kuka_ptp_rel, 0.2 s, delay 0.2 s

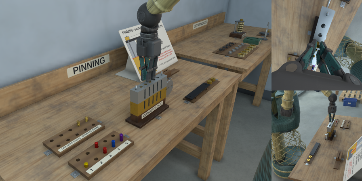R joints 168 4 -23 119 2 -49 -95, 561 -427 185, 0 0 -100, -94 33 0, 11. Torso joints 500. Camera 303 390 564, 32 -83 -46, -94 -35 -1

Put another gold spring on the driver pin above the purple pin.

PTP_REL {A1 -0.20, A2 0.10, A3 0.06, A4 0.26, A5 -0.02, A6 0.49, A7 0.04}
GRIP(7.8)
